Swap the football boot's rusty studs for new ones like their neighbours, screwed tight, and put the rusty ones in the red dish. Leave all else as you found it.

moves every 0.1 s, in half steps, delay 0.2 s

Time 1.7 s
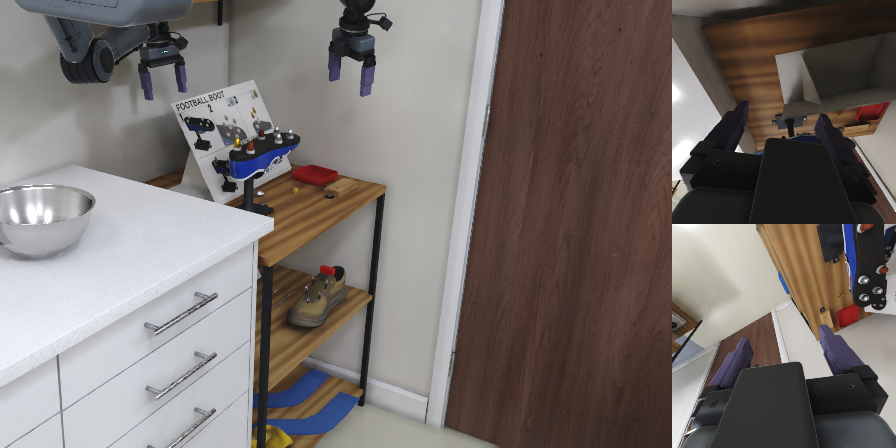C522 R517601710501598521430485570094e538520627 L397629773514599500571490569094e371591686

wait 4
R493506483498520504460 L522504496504500496500e517500489
R485514463495542508460 L547508489509500493500
R478520440493562512460e510500477 L572512479511500489500
R471524426493578514462e512492469 L586512476515500487500
R466524419495588514500e513494465 L596508471517500485500
R464526417495592516500e513504459 L599502467519500485500
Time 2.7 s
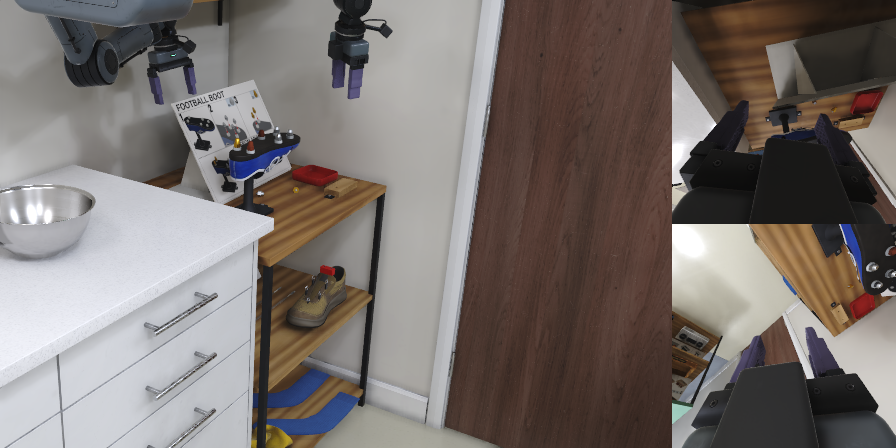C522 R513604700501599517461485591054e540521622 L409631770520598506571481568094e376593679

R462526417493592518500 L597494461519500485500
R460524415491594515500e509512465 L593484457517500483500
R458524413489592513500e506498472 L590478452517500483500
R460524413485590513500e506498474 L586472450517500485500
R462522415485588509500e503498482 L582470450515500487500
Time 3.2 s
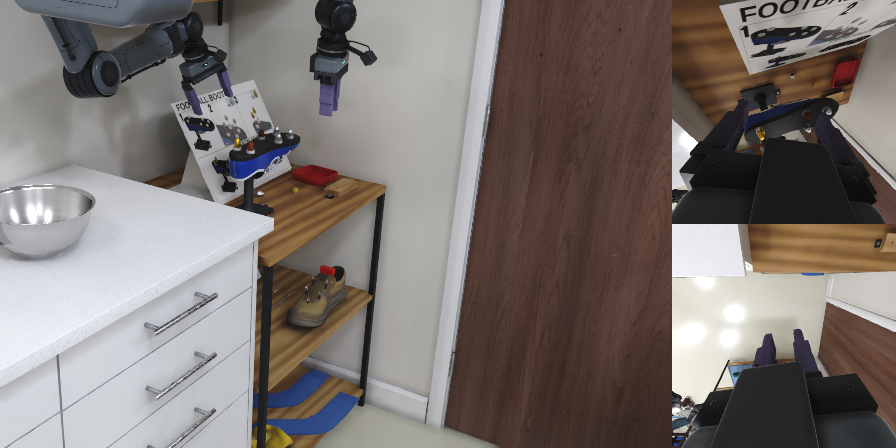C522 R503611677499599510547492588027e543522611 L435629760533591523566460563094e378596666

R464520419488582501500e503502488 L574472453515500487500
R470516438492564497500e502494498 L557478464511500489500
R479512456494544498500e500492506 L540486475507500492500
R491504481496524498500e502494506 L523492490504502496500
R496502494e502500502 L506498496
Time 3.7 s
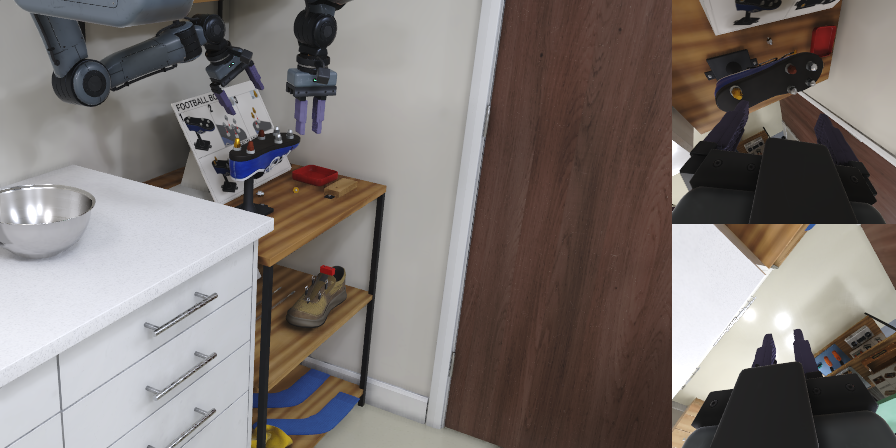C522 R494617656500600501594500535027e544521609 L455622748543584535561445557094e374598663

Re500500502
hold
hold
B501499496
B504497490
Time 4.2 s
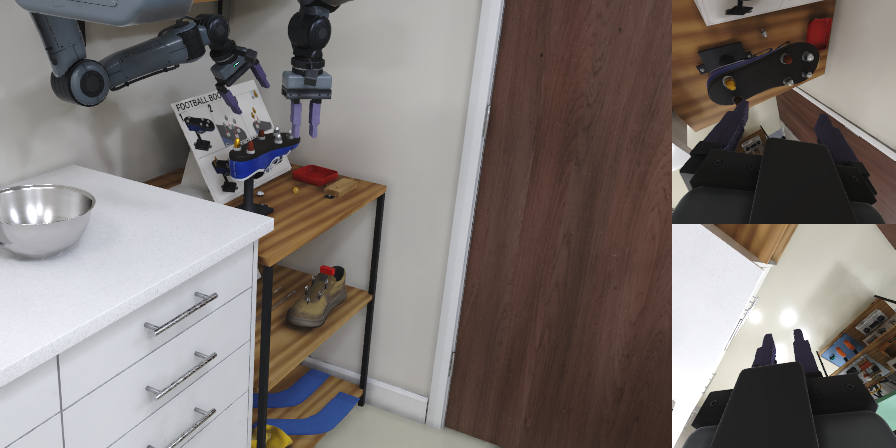C522 R493617654500600500596500529027e544521610 L457621747544583535561444556094e374598662

B507494483
B510491476
B513489469
B515487462
B517485456
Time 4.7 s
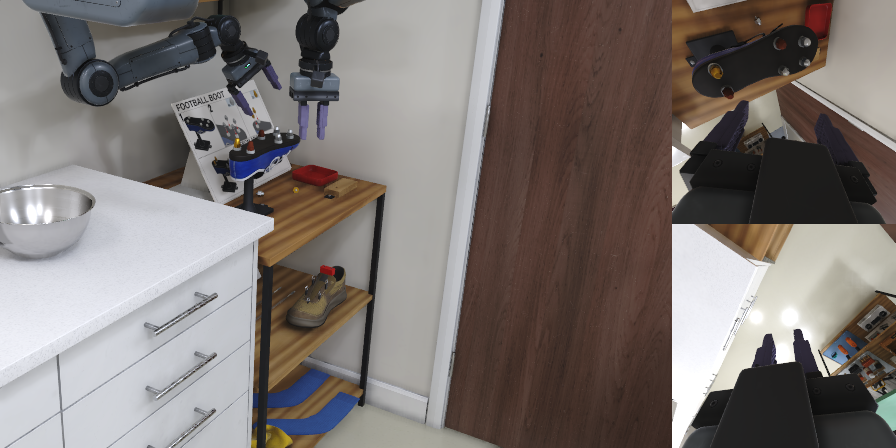C522 R499617650500600500597500523027e548521601 L469622745546583533564444552094e383598666

B519483450
B521481445
B523478440
L500500500 B525476435
B527475431
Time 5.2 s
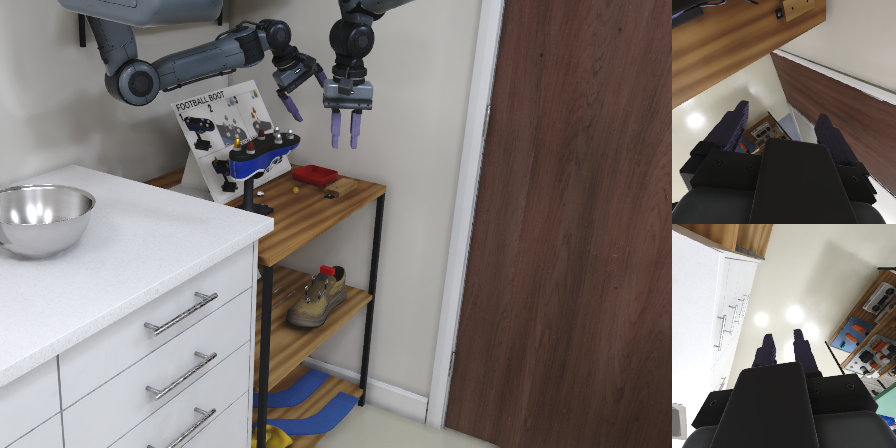C522 R518617636500600500600500505027e557521576 L506622735551583523573444539094e408598673

B528474427
B529473424
B529472421
B530471419
B531471418
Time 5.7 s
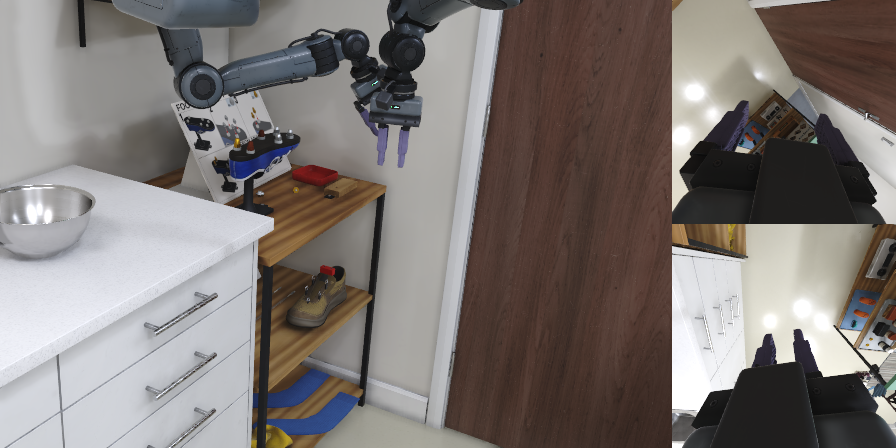C522 R540617608500600500597500477027e562521539 L556622706555583508581444518094e446598674

B531470418
B531470418
B531470418
B531471419
B530472420
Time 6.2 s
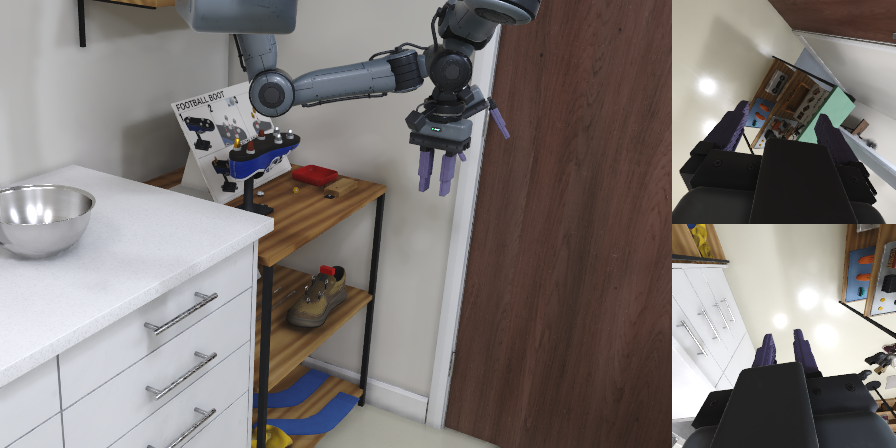C522 R555617570500600500585500448027e554521498 L601622659555583491582444492094e486598663

B529473423
B528473426
B527475430
B525476434
B523478439
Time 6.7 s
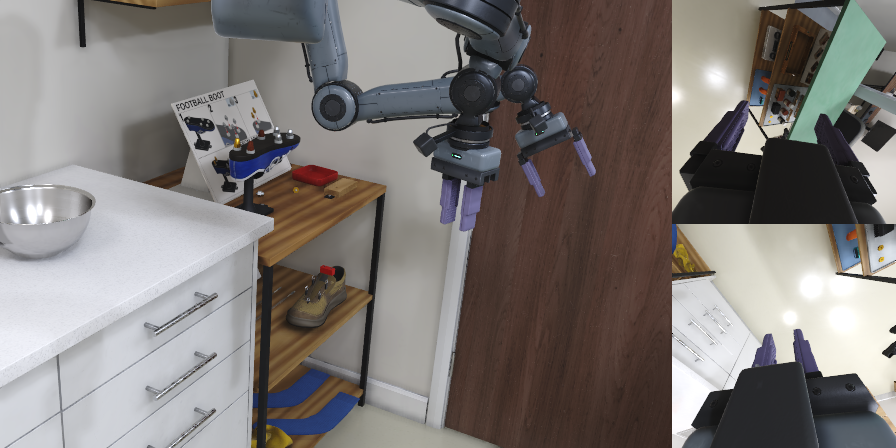C522 R557617532500600500566500425027e535521465 L627622604550583475576444468094e518598642

B522480443
R500500500 B520483448
B518485455
B515486461
B513488467
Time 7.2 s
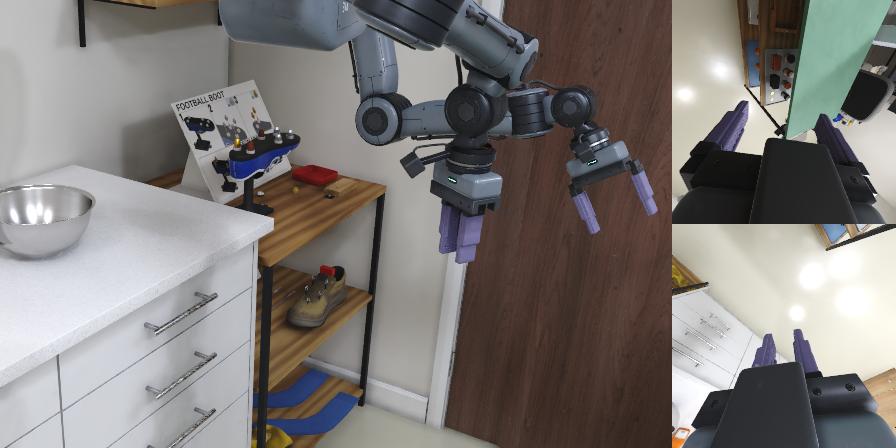C522 R552617504500600500548500412027e517521444 L636621559543583464567444452094e537598621

B510491474
B508494481
B505496488
hold
B500501497
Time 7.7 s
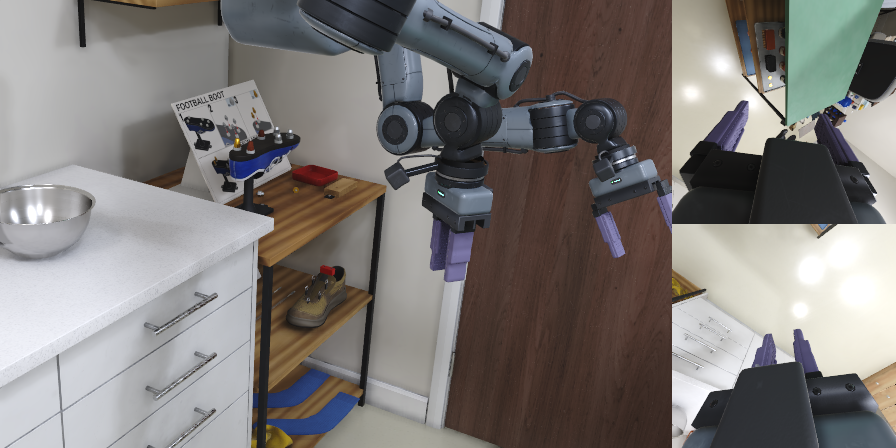C522 R547617492500600500538500408027e507521437 L636622537539583460562444445094e543598611

B499502495
B498503490
B497504486
B497506482
B497507478
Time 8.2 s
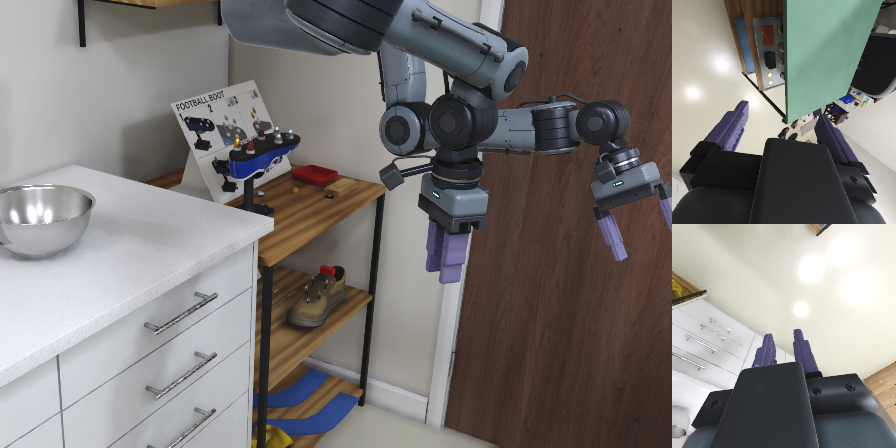C522 R545617491500600500536500407027e503521438 L635621534538583459560444443094e544598611

B496508474
B495510470
B494511466
B493512462
B493513459
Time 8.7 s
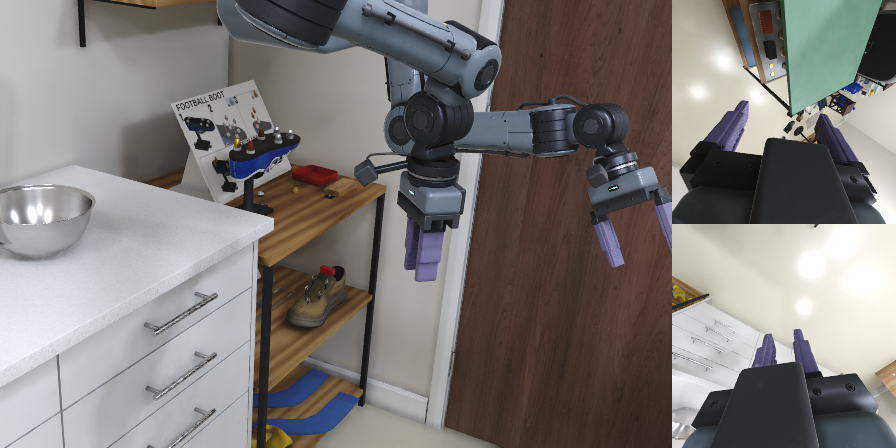C522 R536617492500600500527500404027e488521443 L629622526534583455555444438094e547598611

B492515455
B492516452
B491517448
B491518445
B490519442
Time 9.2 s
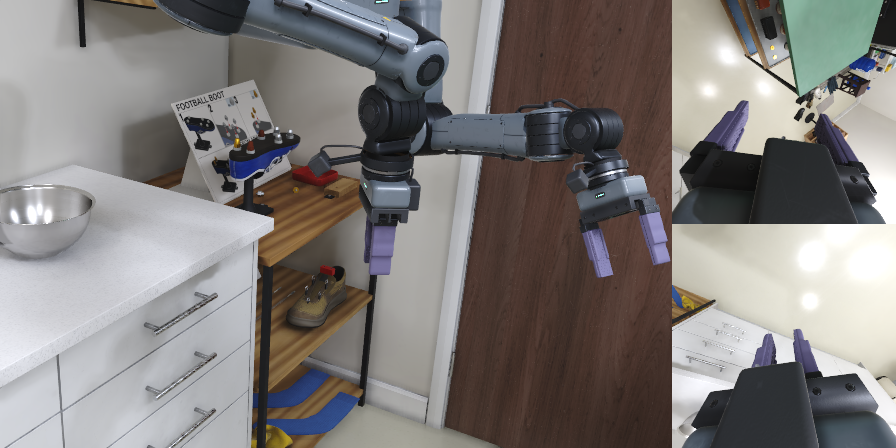C522 R520617496500600500510500400027e463521457 L618622513526583450543444429094e551598611

B490520439
B490521436
B489522433
B488523431
B488524429
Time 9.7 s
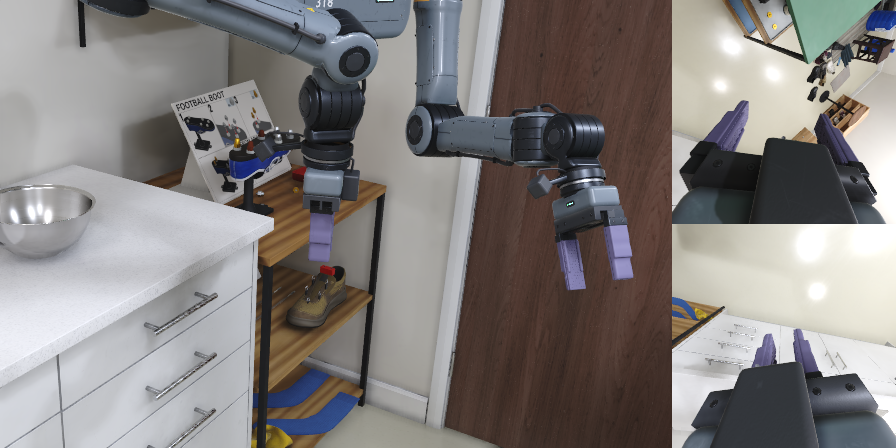C522 R500617505500600500486500401027e435521481 L600622499514583446526444421094e558598609

B488525426
B488525424
B488526422
B488526420
B487527419
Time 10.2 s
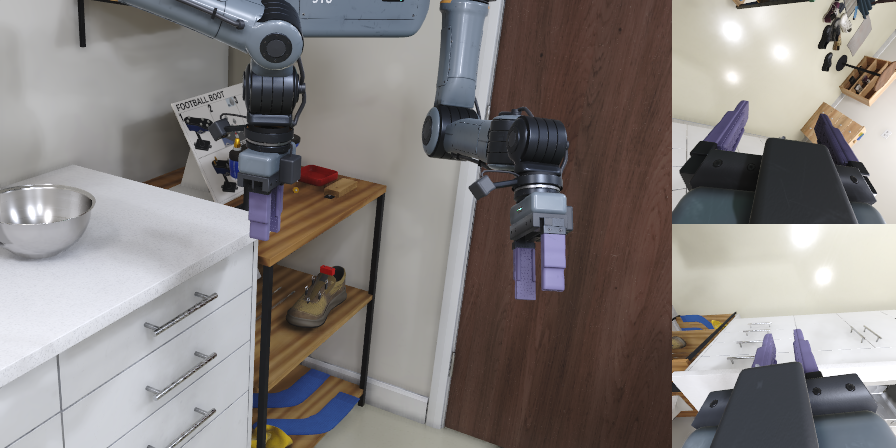C522 R479617522500600500459500409027e410521517 L573622488498583444502444417094e564598606

B487527418
B487528417
B487528416
B486528415
B486528414
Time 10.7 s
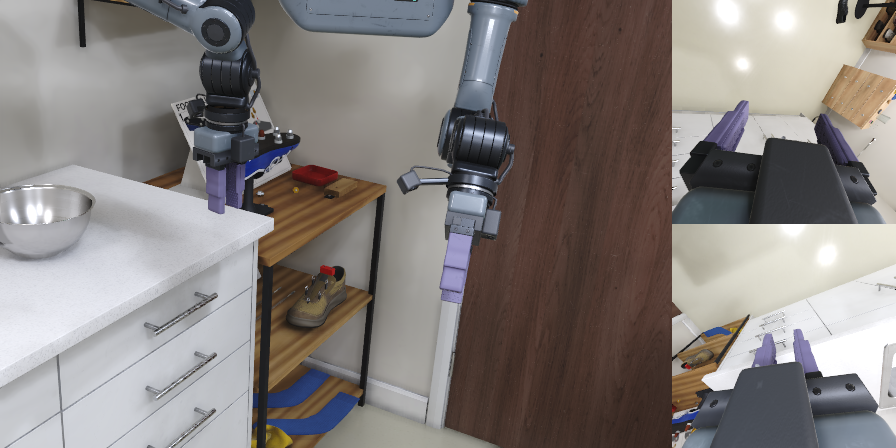C522 R463617547500600500433500426027e396521564 L542622485481583447476444421094e570598600

B487529414
B487529414
B487528414
B486528415
B486528415
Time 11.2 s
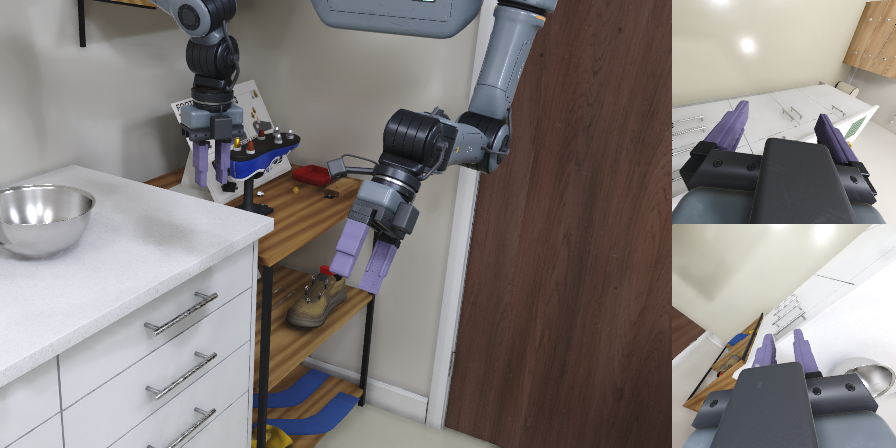C522 R455617577500600500412500452027e397521615 L510622493465583457452444433094e574598592

B487528415
B487528416
B487528418
B487527419
B487526420
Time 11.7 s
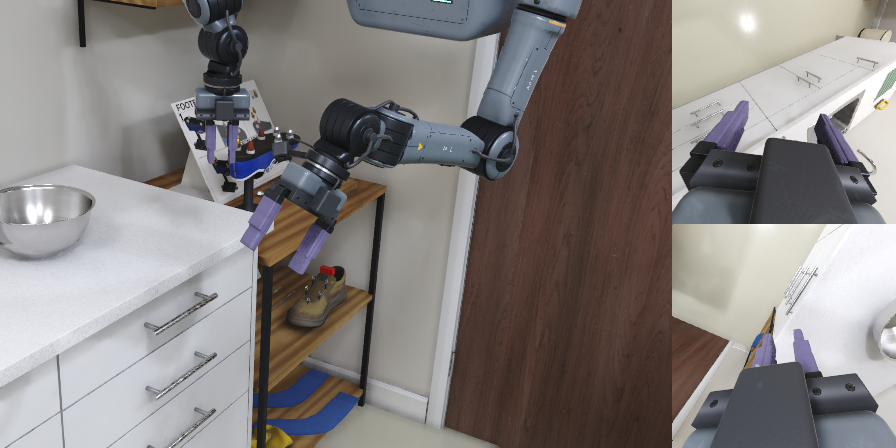C522 R457617607500600500401500483027e415521662 L482621510452583470433444452094e574598584

B488526422
B488525424
B488524426
B488524428
B489523431
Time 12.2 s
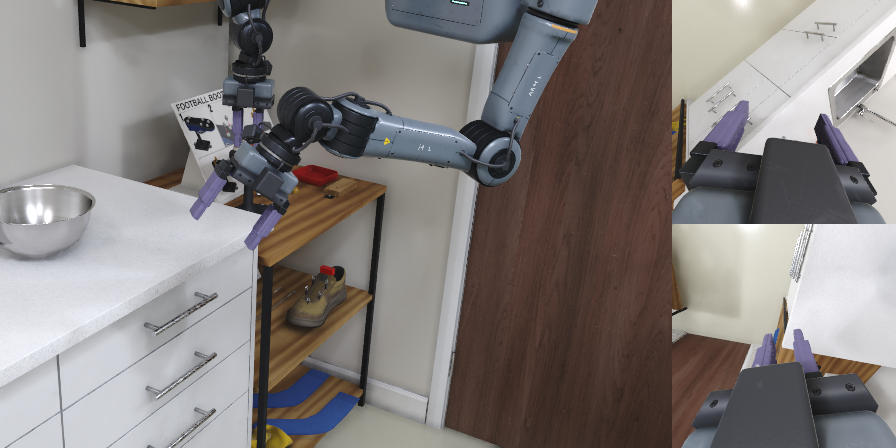C522 R468617633500600500401500513027e444521698 L463622534446583486421444474094e573598576

B489522434
B489521436
B490520438
B491519441
B491518445
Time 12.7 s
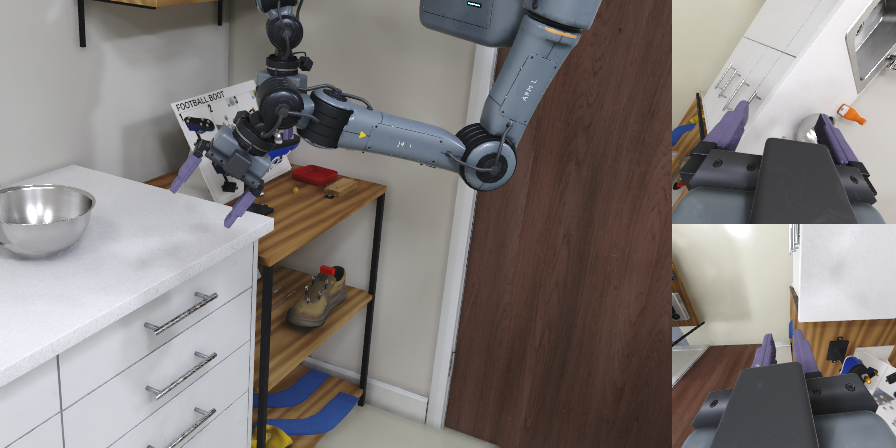C522 R483617653500600500408500538027e476521721 L452622558444583500417444495094e570598570

B491517448
B492516452
B492515455
B493514458
B493512462
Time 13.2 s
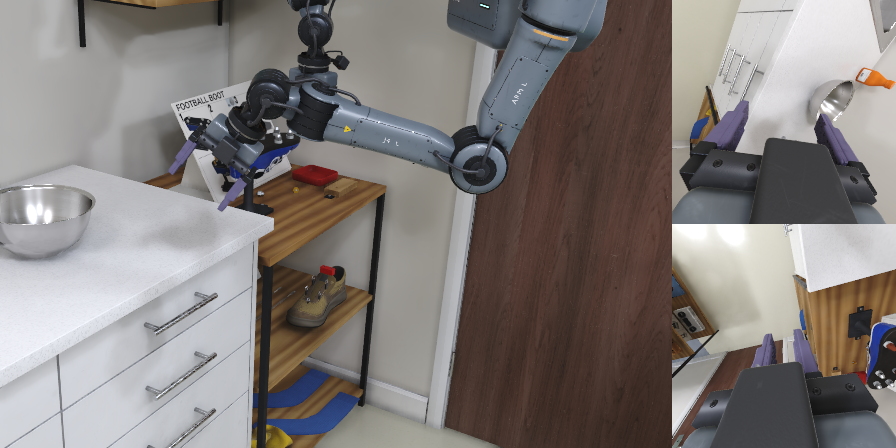C522 R498617664500600500417500556027e504521733 L449622578445583512418444512094e566598566

B494511466
B495510470
B496508474
B496507478
B497506482
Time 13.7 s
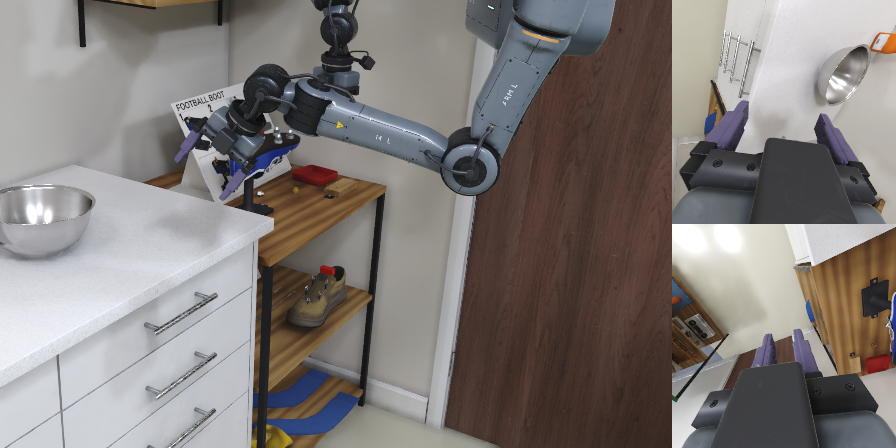C522 R509617670500600500425500567027e523521737 L449622591447583519420444523094e564598564

B497505486
B498503490
B499501494
B501500498
B506497498
